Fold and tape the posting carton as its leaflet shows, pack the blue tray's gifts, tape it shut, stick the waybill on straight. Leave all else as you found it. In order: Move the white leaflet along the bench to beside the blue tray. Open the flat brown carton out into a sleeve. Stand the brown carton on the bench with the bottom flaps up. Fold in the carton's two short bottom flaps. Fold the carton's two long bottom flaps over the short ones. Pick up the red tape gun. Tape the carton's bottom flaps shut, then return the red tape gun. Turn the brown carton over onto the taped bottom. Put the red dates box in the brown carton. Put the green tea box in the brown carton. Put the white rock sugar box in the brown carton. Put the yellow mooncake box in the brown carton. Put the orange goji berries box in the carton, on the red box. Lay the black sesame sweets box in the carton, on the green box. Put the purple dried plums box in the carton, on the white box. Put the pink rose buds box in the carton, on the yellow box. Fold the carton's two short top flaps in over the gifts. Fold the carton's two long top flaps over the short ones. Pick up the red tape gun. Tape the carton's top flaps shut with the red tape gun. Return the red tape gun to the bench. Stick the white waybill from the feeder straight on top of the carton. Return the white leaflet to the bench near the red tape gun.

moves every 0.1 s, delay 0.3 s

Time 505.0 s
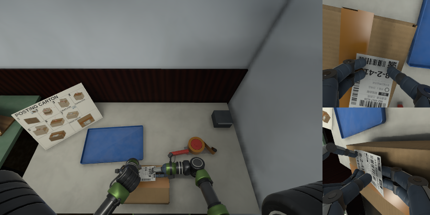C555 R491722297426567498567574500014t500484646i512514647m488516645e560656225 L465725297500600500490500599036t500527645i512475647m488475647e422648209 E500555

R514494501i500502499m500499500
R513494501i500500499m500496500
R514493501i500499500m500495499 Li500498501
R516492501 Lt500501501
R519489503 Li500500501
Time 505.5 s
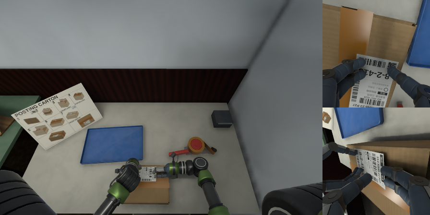C555 R495720296426567498567574500017t500484646i512516646m488520647e558655223 L465725297500600500490500599038t500528645i512472646m488475647e422648209 E500555

R521486504 Lm500498501
R524482505 Lm500498500
R525480506 Lt500500501i500501500
R521483505
R512490503 Li500502500m500498500
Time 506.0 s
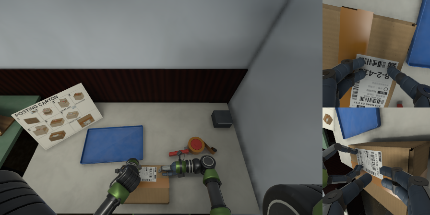C555 R503715297426567498567574500014t500484646i512515647m488516647e555655221 L465725297500600500490500599038t500528646i512472647m488475647e422648209 E500555

Lt500501500
Li500503500
hold
Lt500500499i500503500
Lt500499500i500504500
hold
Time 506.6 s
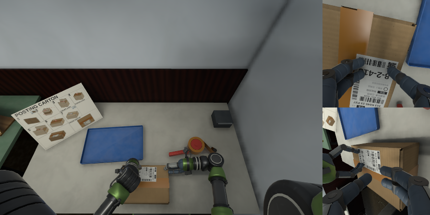C555 R509710299426567498567574500014t500484646i512515647m488516647e552655221 L465725297500600500490500599038t500528646i512472647m488473646e421648209 E500555

R499500501 Lt500497500i500503500m500501500
R499500502 Lt500494498i500505499m500504499
Lt500492498i500507499m500506499
Li500506499
hold
Lt500501500i500503500m500502500
L499503500t500502501m500501501
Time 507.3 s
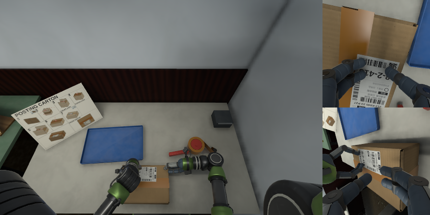C555 R509710299426567498567574500014t500484646i512515647m488516647e552655221 L465725296500600500490500599030t500522644i512474646m488476646e422648209 E500555

L499498500t500504502i500500501m500499501
L501492501t500507502i500497501m500496501
L507490501t500509501i500494501m500493501
L516491500
L524495499
L528499499
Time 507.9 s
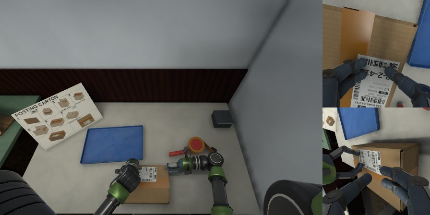C555 R509710299426567498567574500014t500484646i512515647m488516647e552655221 L465724296500600499490501599032t500524645i512475646m488476646e422648209 E500555

L524503500
L517507500
L509510500
R500500499 L504511499
L501508499
